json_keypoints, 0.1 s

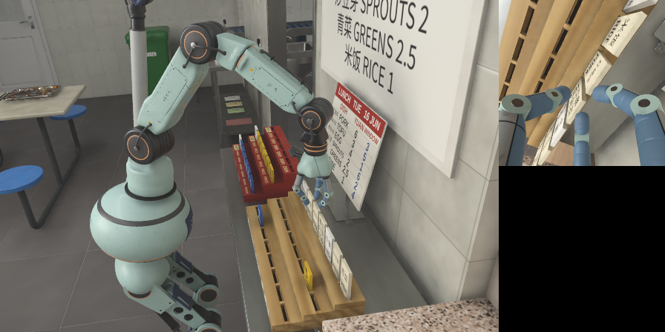R 431 -256 192, 0 1 -100, 100 0 0, 29, tips 0 -22 147, 20 11 146, -19 11 147. Base. Camera 170 -1198 815, 8 88 -46, 99 -12 -6
{"arm": {"points": [431.0, -257.1, 311.6, 407.0, -256.1, 191.5, 455.8, -255.9, 191.7], "thumb": [0.0, -22.4, 146.9], "index": [19.5, 10.9, 146.5], "middle": [-19.3, 11.4, 146.5]}, "base": [0.0, 0.0, 0.000]}

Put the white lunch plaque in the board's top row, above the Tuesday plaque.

{"arm": {"points": [440.4, -310.8, 311.3, 416.8, -310.7, 191.2, 465.3, -310.5, 191.4], "thumb": [0.0, -23.0, 146.9], "index": [18.8, 10.8, 146.5], "middle": [-19.2, 11.4, 146.6]}}
